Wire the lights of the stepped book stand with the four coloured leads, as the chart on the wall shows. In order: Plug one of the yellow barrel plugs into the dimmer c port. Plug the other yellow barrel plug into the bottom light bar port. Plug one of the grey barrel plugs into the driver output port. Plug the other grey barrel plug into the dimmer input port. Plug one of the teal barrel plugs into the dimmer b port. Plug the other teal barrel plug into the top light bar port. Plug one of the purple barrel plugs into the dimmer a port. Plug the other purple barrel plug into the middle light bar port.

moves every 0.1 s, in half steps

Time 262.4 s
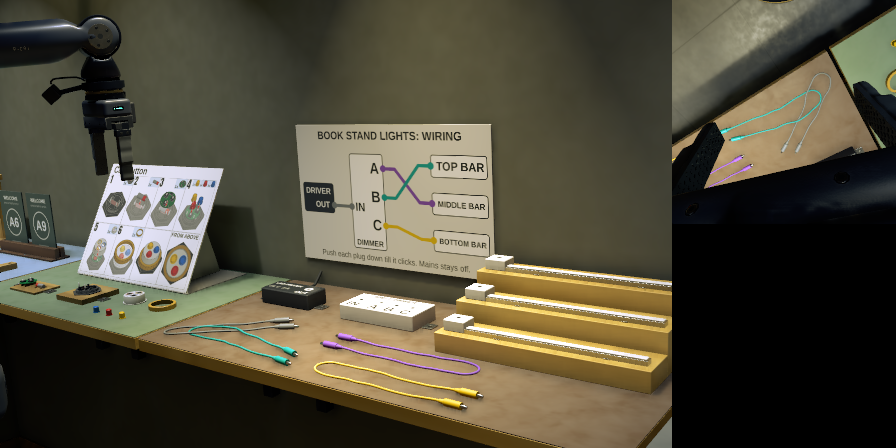C511 R406541595500600501442500581110e328478562

hold
B501498501
B502492502
R501500498 B504485504
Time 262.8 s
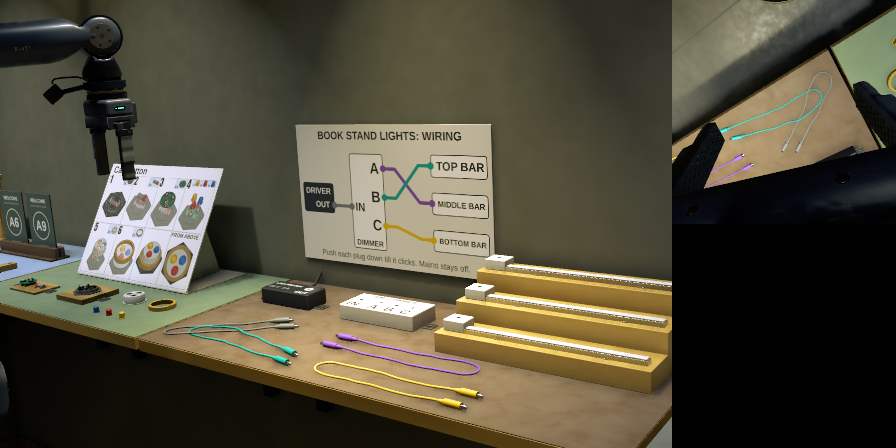C511 R407541594500600500441500581110e329478561

B507477507
B509469509
B511462511
B513457513
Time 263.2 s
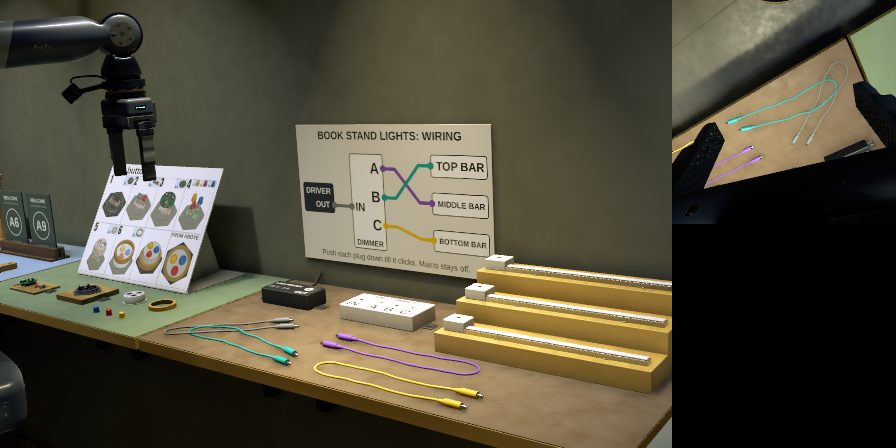C511 R418541587500600500439500579110e339478553

B515451515
B516446516
B517442517
B519438519
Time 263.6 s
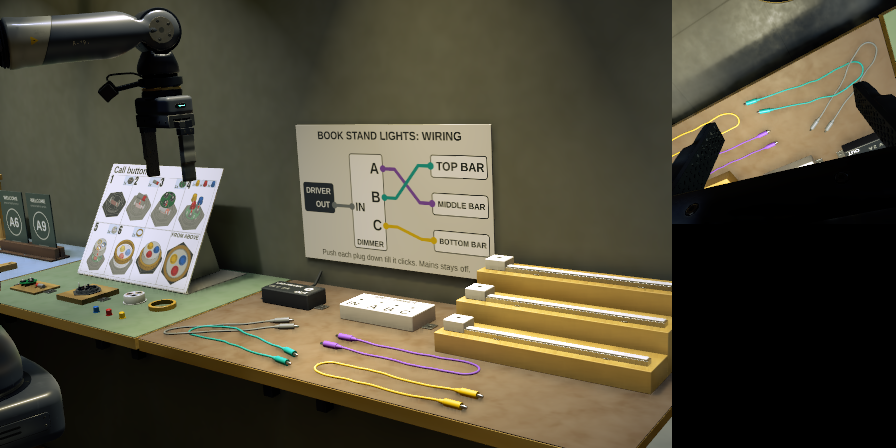C511 R436541577500600500435500576110e359478540

B520435520
B520433520
B520433520
B521433520
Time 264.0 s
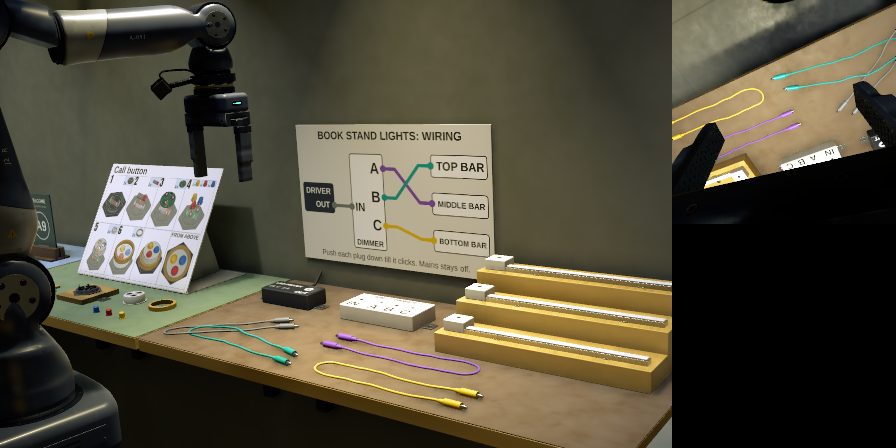C511 R459541566500600501431500572110e384478525

B520434520
B519436519
B519438518
B518442517
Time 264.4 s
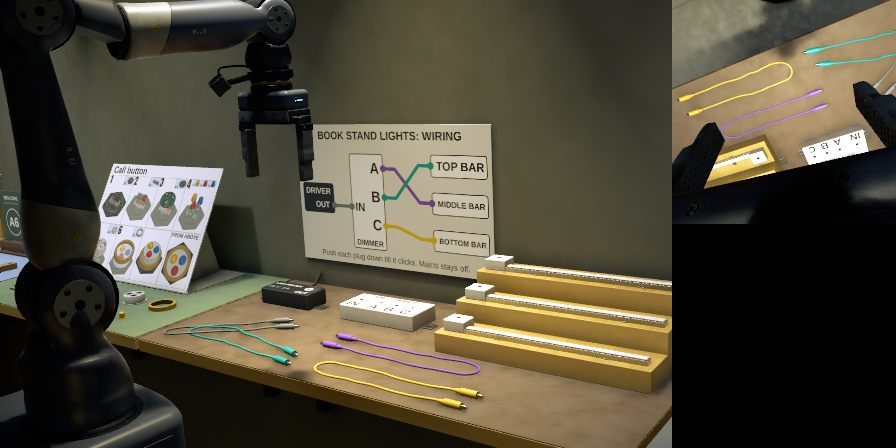C511 R482541557500600501426499568110e410478511

B516447516
B514452515
B513456513
B511463511
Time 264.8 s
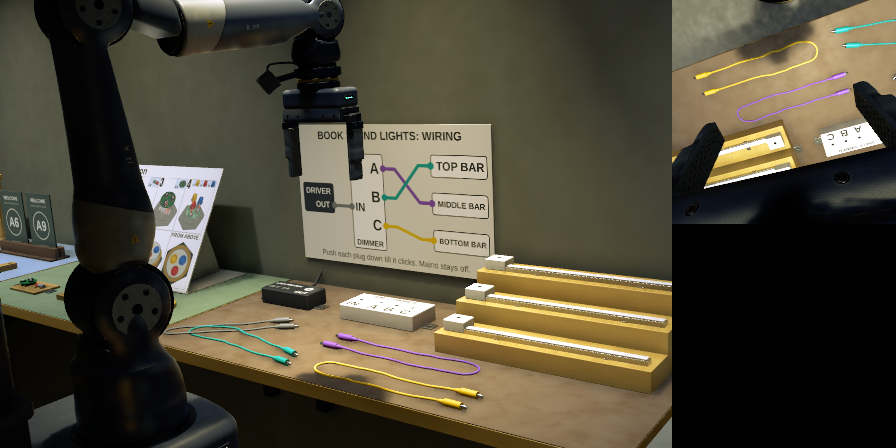C511 R499541551500600501424499565110e430478502

B509470509
B507477507
B504484505
B502492502
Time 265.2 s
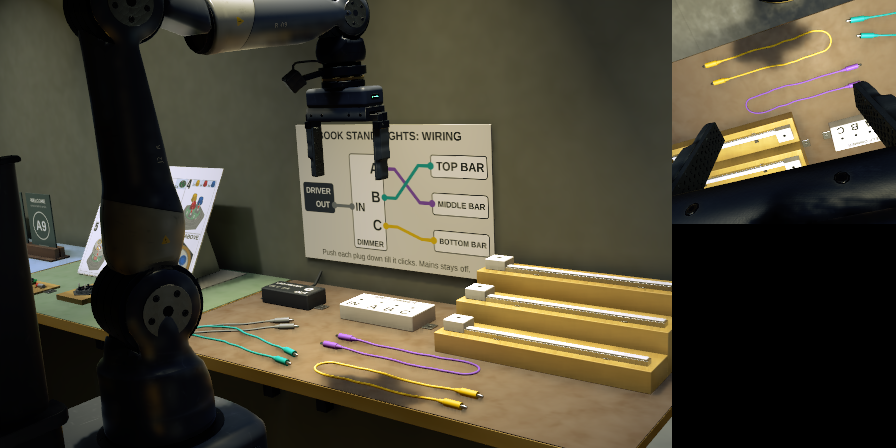C511 R506541549500600500422499563110e439478497

hold
hold
hold
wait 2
R500504500
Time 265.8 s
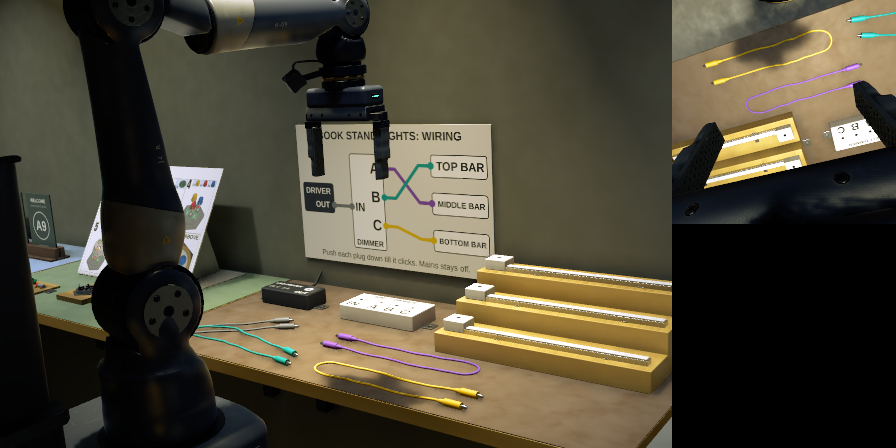C511 R506541549500600500422500563110e440478497

R500516500e500518500
R501534498e500536500
R501546498e500544500
R500554500e500542500
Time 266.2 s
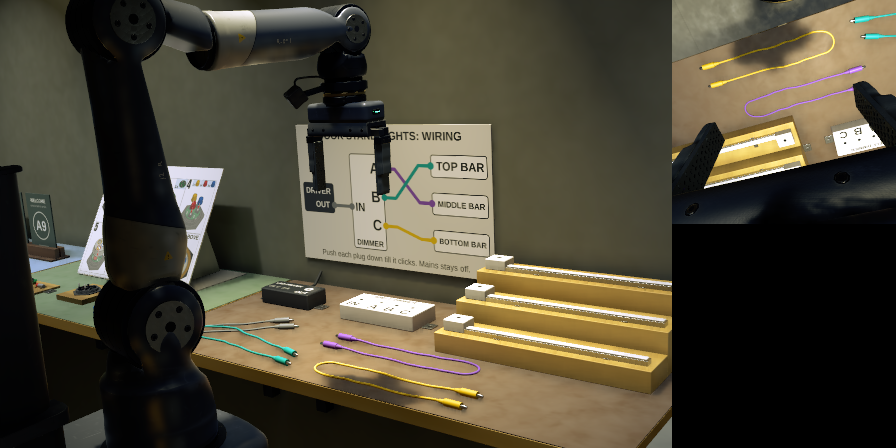C511 R506548549500600500422500563110e440484497

R500546500e500540500
R501538498e500540500
R501538498e498540499
R500540500e500540500
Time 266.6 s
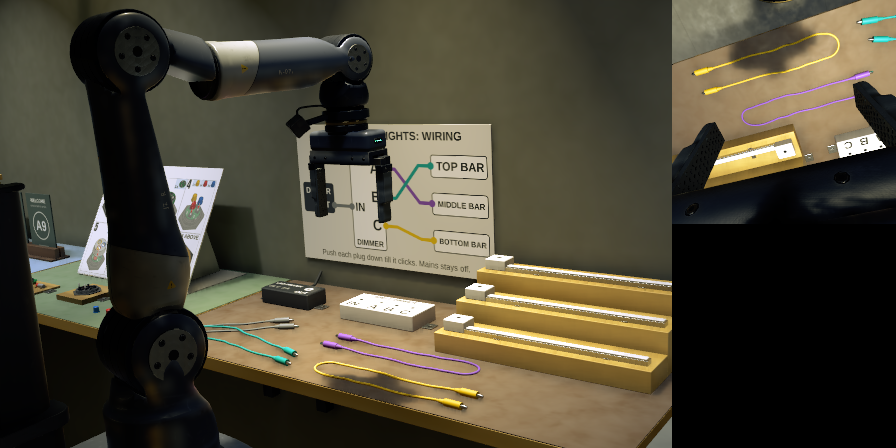C511 R506558549500600500422500563110e440493497

R500534500e500540500
R500522500e498538499
hold
hold
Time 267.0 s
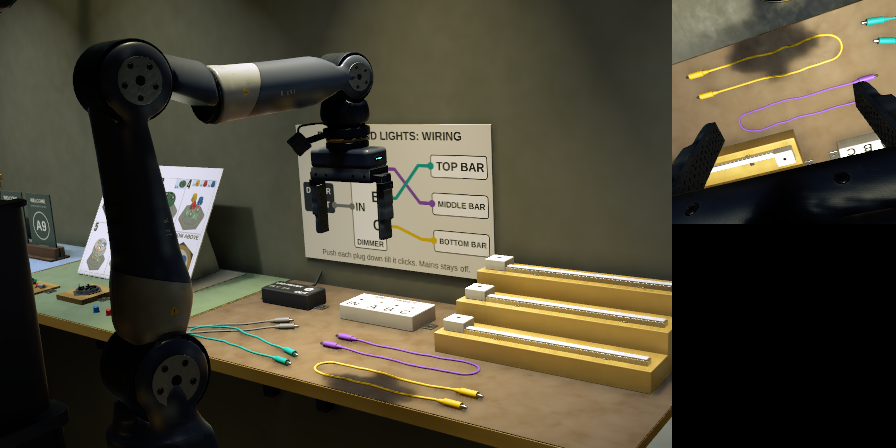C511 R506563549500600500422500563110e440500497

hold
hold
hold
R503506495496494502460
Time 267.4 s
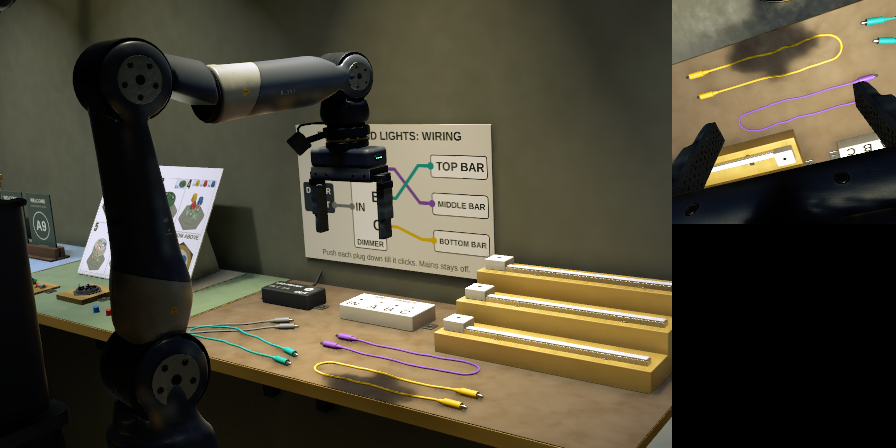C511 R506563549500600500422500563110e440500497

R507514490494486506460
R509522487491476506460
R511526483488470507460
R515528481486468507460
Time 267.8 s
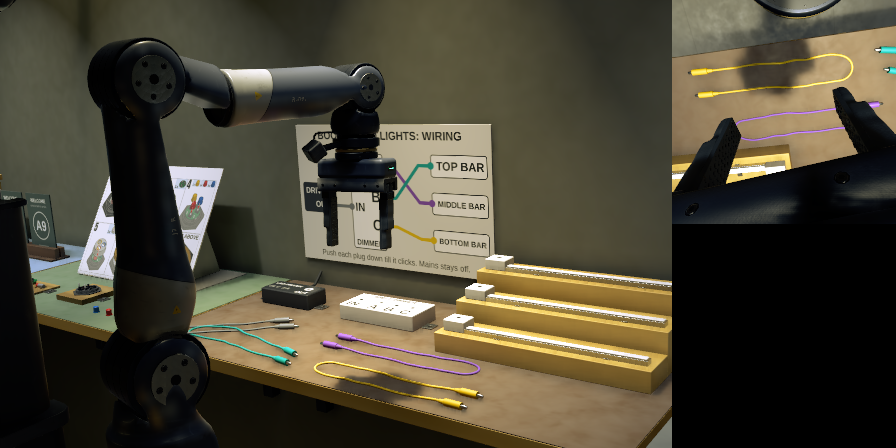C511 R509568546496600492412500547075e444500500

R515528481483468508460
R514530483484468506460
R514528483485470504464
R514528483483468503500
